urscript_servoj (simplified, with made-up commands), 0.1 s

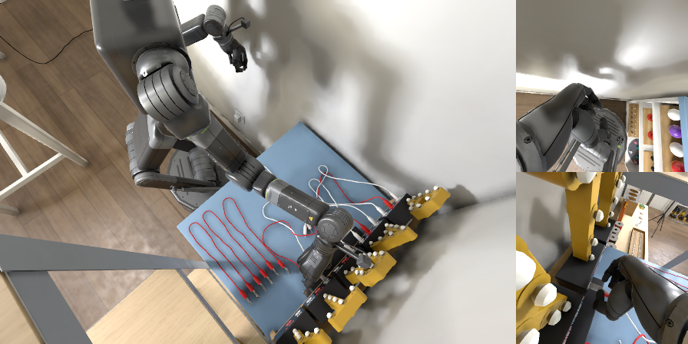R joints 23 18 50 84 -42 -96 100, 272 -690 113, 25 -30 -92, -90 -43 -10, 8, tips 18 31 106, 18 64 108, 7 43 73, -10 40 66, -21 39 60. L joints -16 12 -18 141 5 -100 89, 261 114 110, 3 -64 -77, -54 -66 53, 8, tips 18 -31 106, 18 -63 108, 7 -44 74, -10 -41 66, -21 -39 60. Torso joints 362. Base. Camera 77 -608 940, 13 33 -94, 95 -30 3
right: servoj([0.4042, 0.3130, 0.8681, 1.4618, -0.7346, -1.6696, 1.7401])
right: rq_move(235)
right: set_thumb([0.018, 0.031, 0.106])
right: set_index([0.018, 0.064, 0.108])
right: set_middle([0.007, 0.043, 0.073])
right: set_ring([-0.010, 0.040, 0.066])
right: set_little([-0.021, 0.039, 0.060])
left: servoj([-0.2727, 0.2100, -0.3128, 2.4546, 0.0854, -1.7480, 1.5473])
left: rq_move(235)
left: set_thumb([0.018, -0.031, 0.106])
left: set_index([0.018, -0.063, 0.108])
left: set_middle([0.007, -0.044, 0.074])
left: set_ring([-0.010, -0.041, 0.066])
left: set_little([-0.021, -0.039, 0.060])
set_torso([0.362])
set_base([0.000, 0.000, 0.0000])

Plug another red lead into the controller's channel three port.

right: servoj([0.3314, 0.2732, 0.8932, 1.5942, -0.7355, -1.6910, 1.6971])
right: rq_move(234)
right: set_middle([0.007, 0.043, 0.074])
right: set_ring([-0.010, 0.040, 0.065])
left: rq_move(234)
left: set_index([0.018, -0.064, 0.108])
left: set_middle([0.007, -0.043, 0.074])
left: set_ring([-0.010, -0.040, 0.065])
set_base([0.000, 0.000, -0.0002])
